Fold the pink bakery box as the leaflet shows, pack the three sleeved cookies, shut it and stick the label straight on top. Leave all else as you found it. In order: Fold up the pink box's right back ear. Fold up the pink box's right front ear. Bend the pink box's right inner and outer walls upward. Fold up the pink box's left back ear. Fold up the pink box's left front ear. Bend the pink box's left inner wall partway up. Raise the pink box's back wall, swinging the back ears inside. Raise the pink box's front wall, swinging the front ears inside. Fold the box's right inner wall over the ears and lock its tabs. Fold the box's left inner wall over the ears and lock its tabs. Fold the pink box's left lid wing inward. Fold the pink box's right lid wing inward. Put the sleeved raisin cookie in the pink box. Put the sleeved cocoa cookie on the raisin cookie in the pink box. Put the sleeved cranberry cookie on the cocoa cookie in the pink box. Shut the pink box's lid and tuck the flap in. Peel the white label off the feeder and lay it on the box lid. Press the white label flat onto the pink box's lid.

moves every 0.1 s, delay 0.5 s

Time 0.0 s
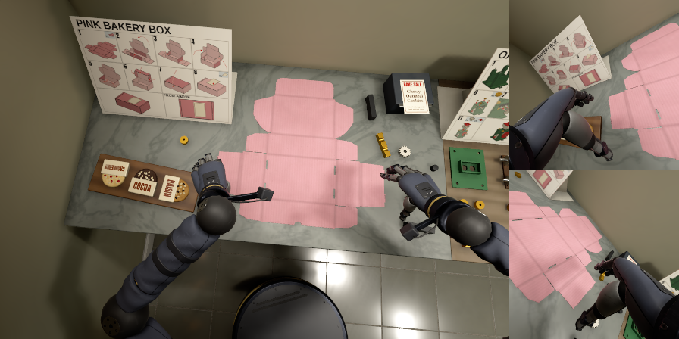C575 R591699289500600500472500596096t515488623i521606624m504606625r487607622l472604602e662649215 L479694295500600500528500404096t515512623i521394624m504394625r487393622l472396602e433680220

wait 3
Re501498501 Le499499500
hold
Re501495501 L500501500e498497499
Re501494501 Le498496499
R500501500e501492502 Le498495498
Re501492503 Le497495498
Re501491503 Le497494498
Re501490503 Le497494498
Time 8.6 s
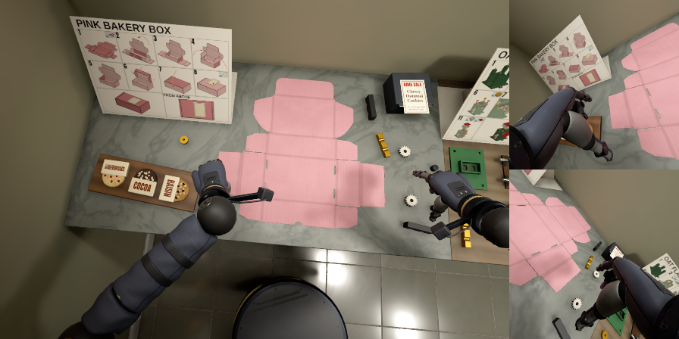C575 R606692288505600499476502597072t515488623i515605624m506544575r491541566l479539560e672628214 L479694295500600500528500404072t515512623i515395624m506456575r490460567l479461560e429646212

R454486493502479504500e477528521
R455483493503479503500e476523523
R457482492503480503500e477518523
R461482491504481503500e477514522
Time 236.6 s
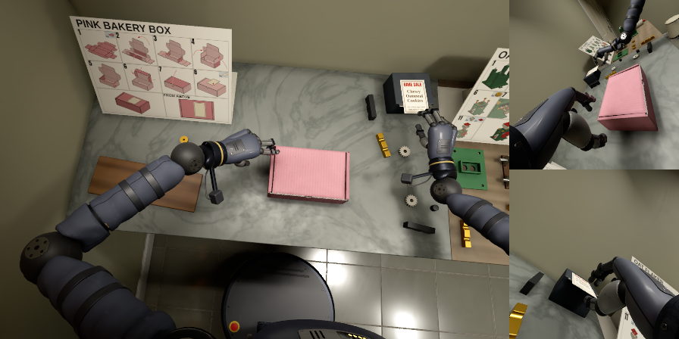C575 R624712347499562579500421562027t515526624i524567625m506567625r490540566l478539559e654656236 L502701315531594513414534463063t515487625i524401626m506418625r490460566l478461559e409647249

R500500500 Lt500497500m501505500
Lm501505500
Lt500497500m500505500
Lt500497500m500505500
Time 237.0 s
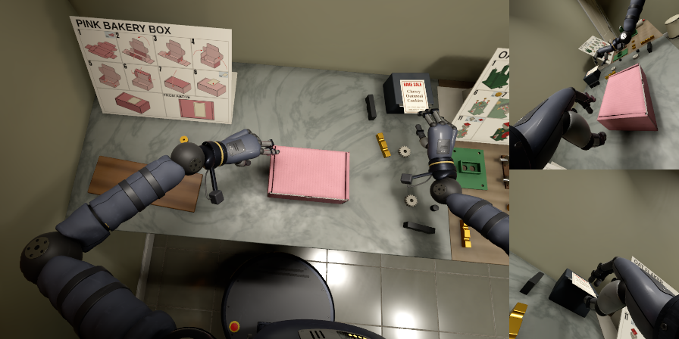C575 R624712347499562579500421562027t515526624i524567625m506567625r490540566l478539559e654656236 L502701315531594513413534463057t515484625i524401626m506425625r490460566l478461559e409647249

Lt500497500m500505500
Lt500497500m500505500
Lt500497500m500505500
Lt500497500m500505500
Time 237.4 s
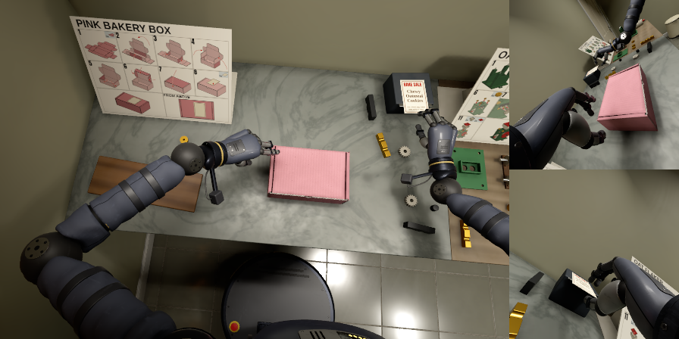C575 R624712347499562579500421562027t515526624i524567625m506567625r490540566l478539559e653656236 L503701315531594513413534463051t515481625i524401626m507431625r490460566l478461559e409647249

Lt500497500m500505500
Lt500496500m500505500
Lt500496500m500506500
Lt500496500m500506500
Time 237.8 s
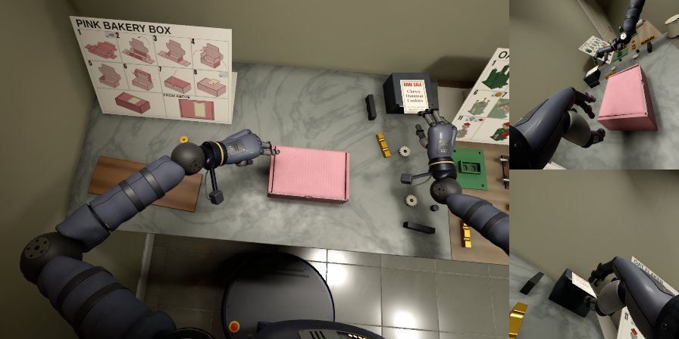C575 R624712347499562579500421562027t515526624i524567625m506567625r490540566l478539559e653656236 L503701315531594513413534463045t515478625i524401626m506437625r490460566l478461559e409647249

Lt500496500m500505500
Lt500496500
Lt500496500
Lt500497500
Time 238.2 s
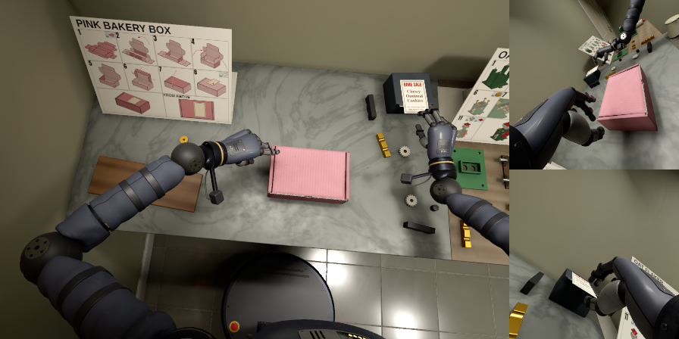C575 R624712347499562579500421562027t515526624i524567625m506567625r490540566l478539559e653656236 L503701315531594513413534463037t515474625i524401626m506444626r490460566l478461559e409647249

Lt500496500
Lt500496500
Lt500496500
Lt500496500
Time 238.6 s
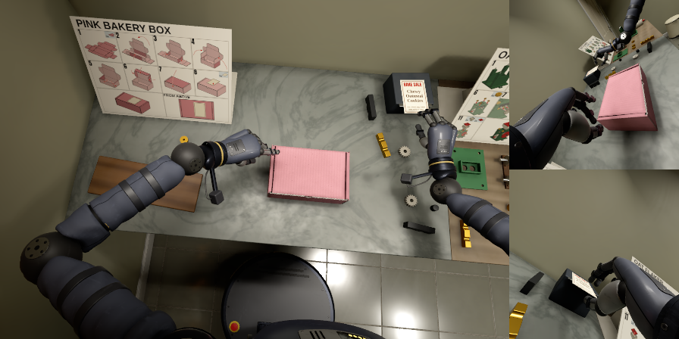C575 R624712347499562579500421562027t515526624i524567625m506567625r490540566l478539559e653656236 L503701315531594513413534463029t515469625i524401626m506450626r490460566l478461559e409647249

Lt500496500
Lt499496500
Lt499496500
Lt500494498i500499500m500503498
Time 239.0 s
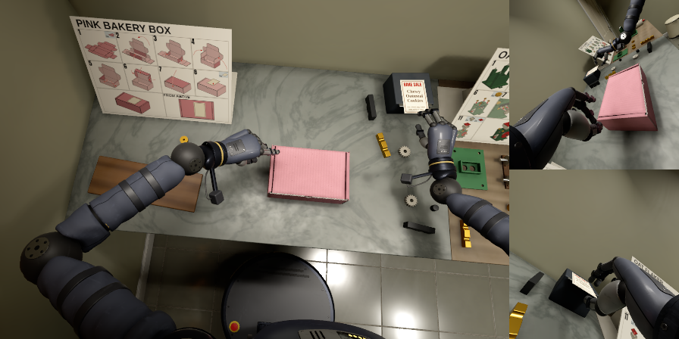C575 R624712347499562579500421562027t515526624i524567625m506567625r490540566l478539559e653656236 L503701315531594513413534463024t515464625i524401626m506450626r490460566l478461559e409647249

Lt500499500i500496499m500500499
Lt500498500i500500499
hold
Li500503500
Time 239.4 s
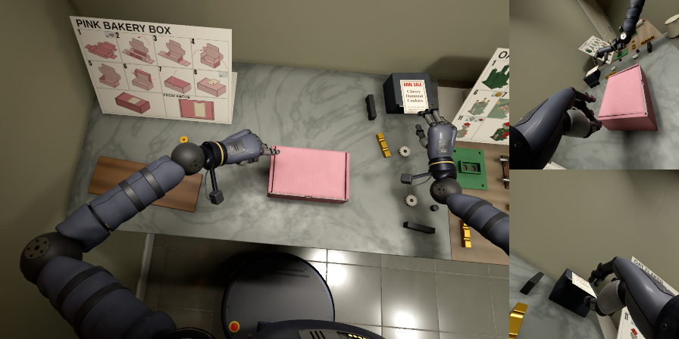C575 R624712347499562579500421562027t515526624i524567625m506567625r490540566l478539559e653656236 L503701315531594513413534463020t515460625i524401626m507450626r490460566l478461559e409647249

Li500504500
Li500504500
Li500504500
Li500504500
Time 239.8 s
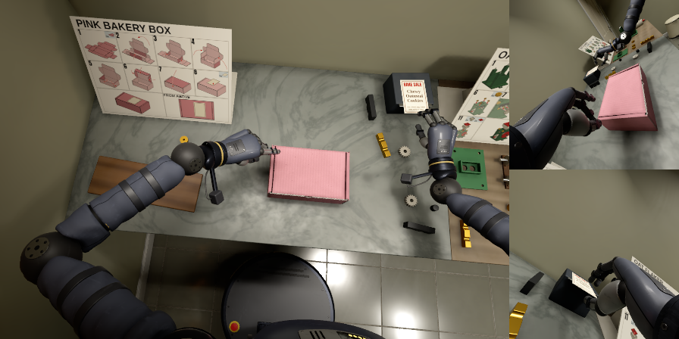C575 R624712347499562579500421562027t515526624i524567625m506567625r490540566l478539559e653656236 L503701315531594513413534463019t515459625i524400626m507449625r490460566l478461559e409647249

Li500504500
Li500504500
Li500504500
Li500504500
Li500504500
R500501501t500501500m500499500 Li500504500
R500506507501500500500t500506499i500498500m500497499r500500499l500500499 Li500504500
R500510513t500501500i500501500m500499500r500501500l501500500 Li500504500
R499509515501500500500i500499500 Li500504500
R500506515l500500501 Li500505500
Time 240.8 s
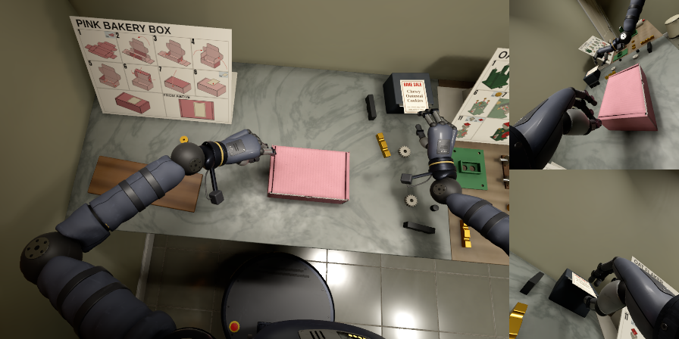C575 R624712347499562579500421562027t515526624i524567625m506567625r490540566l478539559e653656236 L503701315531594513413534463013t515458625i523413626m507448625r490460566l478461559e409647249

R500503515501500500500 Li500505500
R500501514 Li500505500
R500500508r500499500 Li500506500
Li500506500
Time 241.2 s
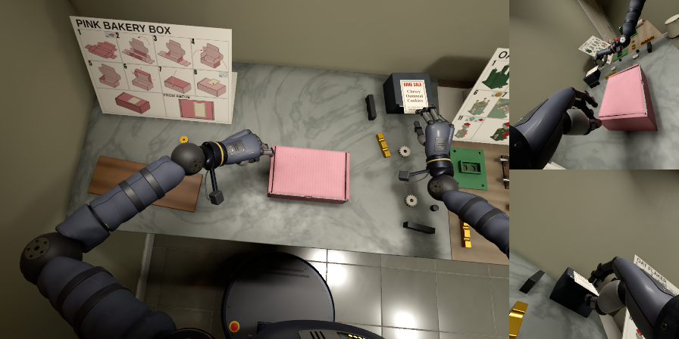C575 R624715351499561579500421561023t515529624i524567625m506566625r490540566l479539559e651658239 L503701314531594513413534463010t515458625i523418626m507448625r490460566l478461559e409647249

Li500506500
Rt500505500i500496500m500495500 Li500506500
Li500506500
Rt500505500i500496500m500495500 Li500506500
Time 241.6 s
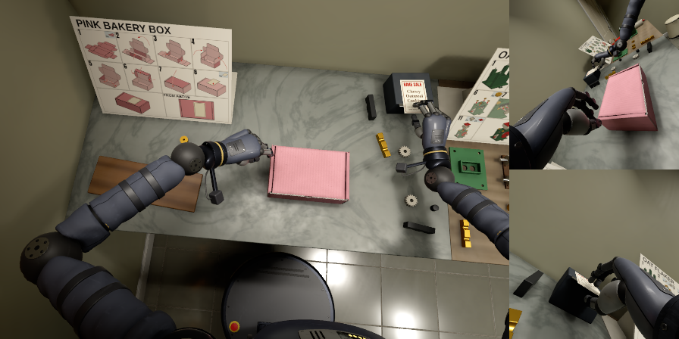C575 R624716357499560580500420560024t515527624i524566625m506566625r490541566l478539560e646661243 L503701315531594513413534463007t515458625i523424626m507448625r490460566l478461559e409647249

Rt500505500i500495500m500495500 Li500506500
Rt500504500m500495500 Li500506500
Rt500504500i500495500m500495500 Li500506500
Rt500505500i500495500m500494500 Li500506500
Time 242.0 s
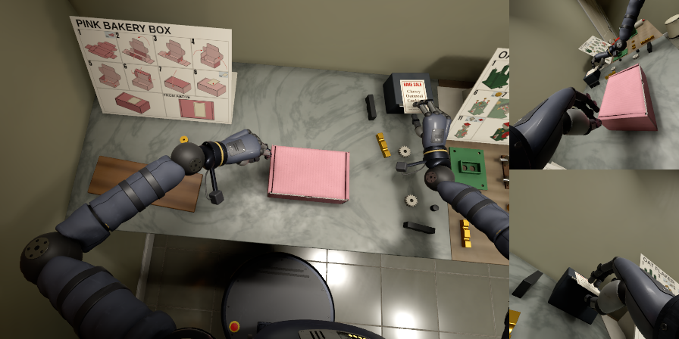C575 R624716357499560580500420560022t515528624i524565625m506565625r490540566l478539560e646661244 L503701315531594513413534463003t515458625i523431626m507448625r490460566l478461559e409647249

Rt500505500i500495500m500494500 Li500506500
Rt500506500i500495500m500499499 Li500507500
Rt500504499i500499500m500497498 Lt500493497i500504498m499504498
Rt501510496i499497498m499494496r500501498l500500499 L500500501t502479491i498510495m499511495r500500498l501500498
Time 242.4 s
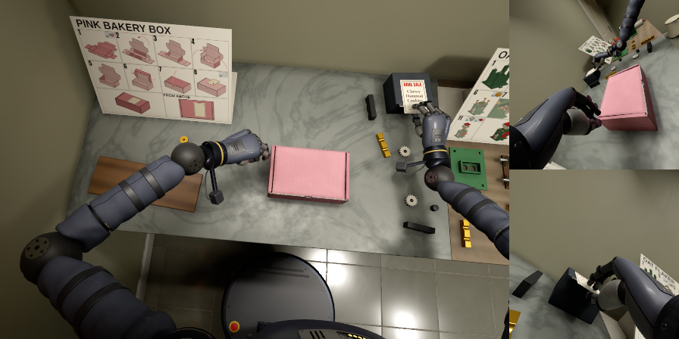C575 R624716357499560580500420560008t515535624i524559625m506557626r490540566l478539560e646661244 L503701315531594513413534463000t516458625i523439626m507448625r490460566l478461559e409647249

Rr500500497l500500497 Lt501488495i499504497m499507497r500500497
Rm499494498r500500497 Lt500497499i500501500m499502499l501499497
Rr500500497l501500497 Lm499502499r500500497
Rt501508498i499496499m500493498l501501498 Li500501500r500500497l500500498
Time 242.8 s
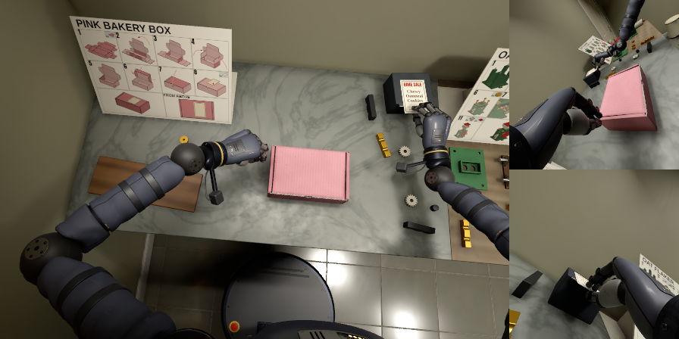C575 R624716357499560580500420560004t515537626i524554626m507556626r490540566l478539560e646661244 L502701314531594513413534463000t515458625i524446626m507448625r490460566l478461559e409647249

Rt501509497m500493497r500501498l500501498 Li499501499m500502499l500500498
Rt501511497i499495499m499492497r500501498l500501498 Lr499499498
Li499502499
R500501501t501513496i499494498m499491496r499501498l500500498
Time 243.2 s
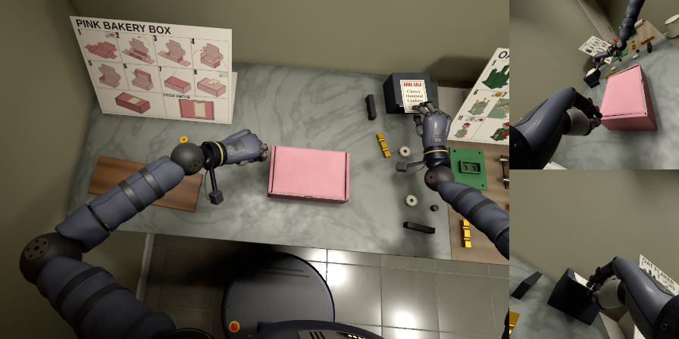C575 R624716357499560580500420560000t515539624i524554625m506555626r490540563l478539557e646661244 L502701314531594513413534463000t516456624i524446625m506449625r491460563l479460557e409647249

R500494503
R500486505t502514495i499493497m500490495r500501498l500501498
R500479505t502515494i498492496m499490495r500501498
R500474504e509486499
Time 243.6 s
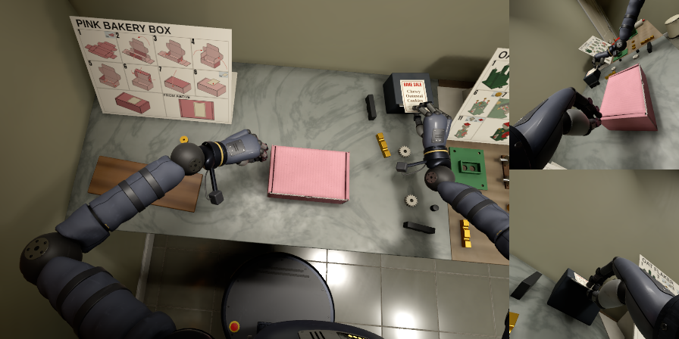C575 R624715357499559580500420559000t515539624i523554625m507555626r490541561l479540555e646661244 L502701314531594513413534463000t516456624i524446625m506449625r490460561l479460554e409647249

R500469501e512483497
R500466499i498492497m500490495r500501498l500500499e513483494 Ll500500501
R500465499e513483493
R500468500 Lt500497498
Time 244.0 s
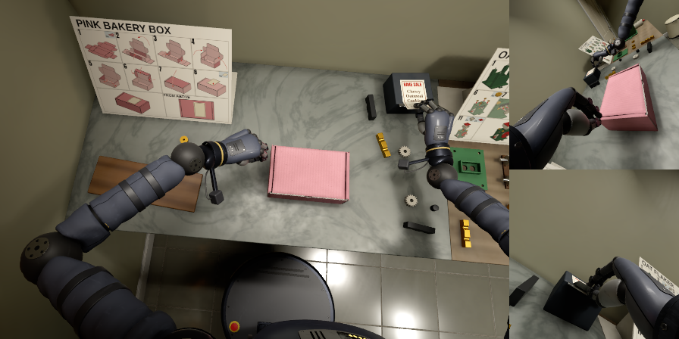C575 R624712359499560580500420560000t515542624i524553625m507553625r490542558l478541552e647659243 L503701315531594513413534463000t516456624i524446625m506449625r490459560l479460554e409647249

R500482500
hold
hold
R497499501 L503500501500501500500m499501500
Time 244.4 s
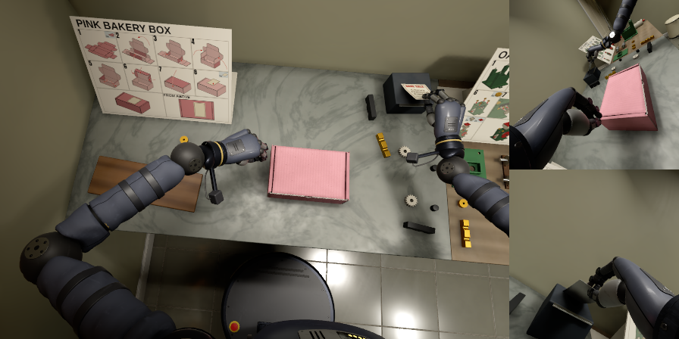C575 R623698359499560580500420560000t515542624i523553625m506552625r490543556l478542551e652653242 L502701315531594513413534463000t516456624i524446625m506449625r490459560l478460555e409647249

R481495503 L520504506500504500500
R464491503 L538507513500508500500e527516528
R460494490 L547509516500509500500e535518534
R464498473 L544508516500509500500m501502499e536516531
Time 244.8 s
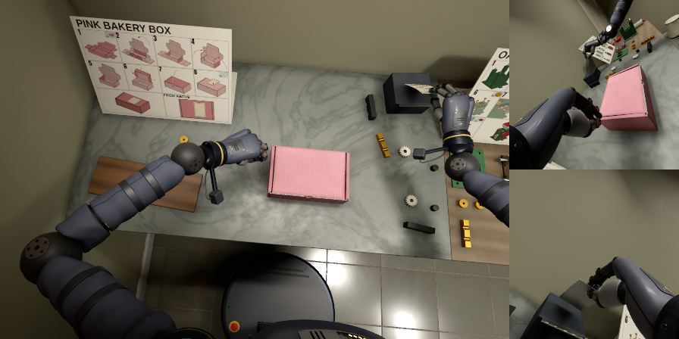C575 R623692359499560580500420560000t515542624i523553625m507552625r490543556l478542551e655649240 L502701315531594513413534463000t516456623i523447625m506449625r490459560l478460555e409647249

R468501461 L528505508t500496499
R468499456e505502490 L510500501
R467500455e504503491 L500499498
R466500457e501506493
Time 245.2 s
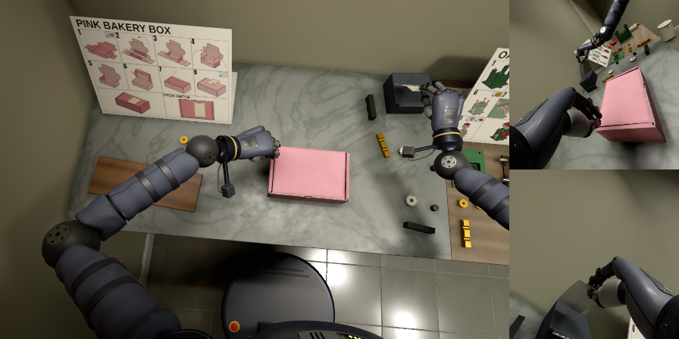C575 R613689359499560580500420560000t515542624i523553625m507552625r490543556l478542551e653649243 L513703318532594511411534470000t516456623i523447625m505449625r490459560l478460555e415651255

R467502458e499509494
R468501459e497511495
R468501458e495513497
R468500457e492516499
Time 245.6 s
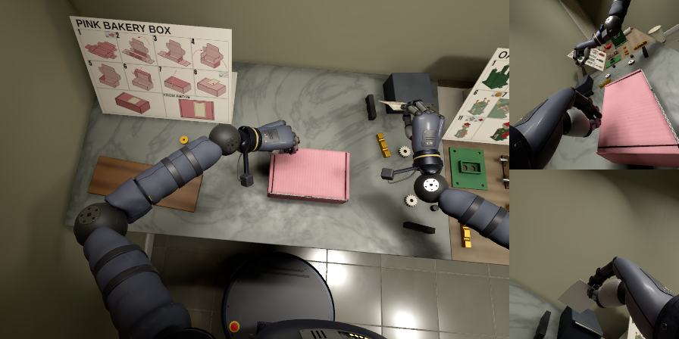C575 R600689343499560580500420560000t515542624i523553625m507552625r490543556l478542551e655650239 L523705321532594509409534475000t516456624i523447625m506450625r490459560l478460555e425655264

R467500457e490518500
R467501459t500513495i499492497e486521501 Lt500497499m499501499
R466502465500501500500e480525504
R464504471501502500500e473529508
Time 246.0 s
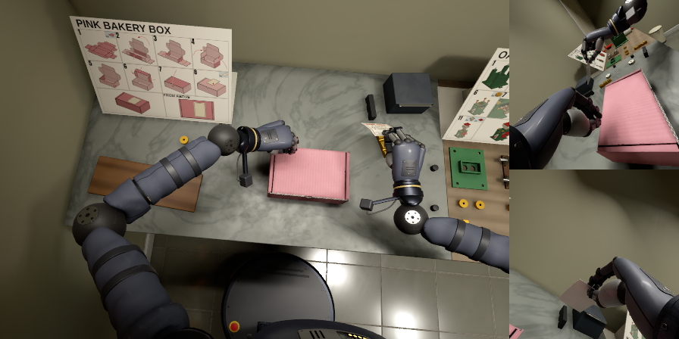C575 R585690324499560580500420560000t515542624i523553625m507552625r490543556l478542551e655654236 L523705322533594509409534475000t516456624i523447625m506450625r490459560l478460555e425655264

R461506483502503500500e463532513
R458509495502505499500e454533517
R454511509503507499500e444531519
R455511516503508500500e442526518 Lt501496499
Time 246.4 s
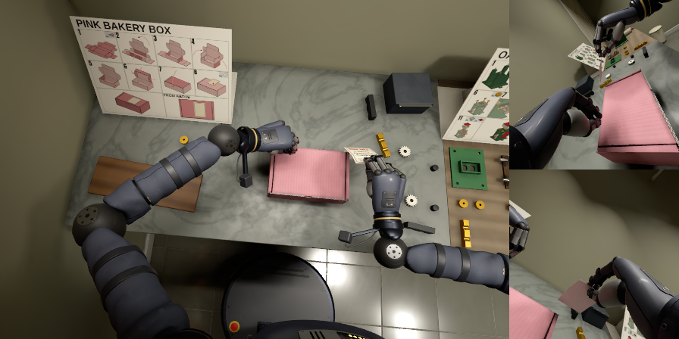C575 R572690306500560580500420560000t515542624i523553625m507552625r490543556l478542551e650661236 L523705321533594509409534475000t516456624i523447625m506449625r490459560l478460555e425655264

R471507512502505500500
R490502504
R501499500500500500500 Lm501502500
Lm501502499
